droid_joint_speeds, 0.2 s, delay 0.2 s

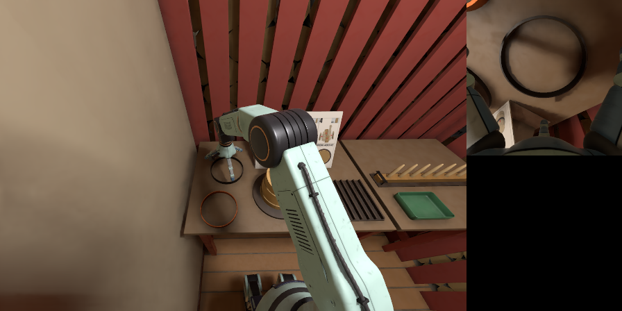R joints -22 46 74 -4 52 9, 551 235 61, 1 0 -100, 96 27 1, 142, tips 0 -109 127, 96 55 128, -96 55 129. Torso joints 273. Base. Camera 50 209 700, 65 -1 -76, -2 -100 0

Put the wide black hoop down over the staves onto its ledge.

[0.01, 0.16, -0.03, -0.01, -0.14, 0.00, 0.00, 0.000, 0.000, 0.000, 0.000, 0.000, 0.000, 0.000, 0.000, 0.000, 0.000, 0.000, 0.000, 0.00]
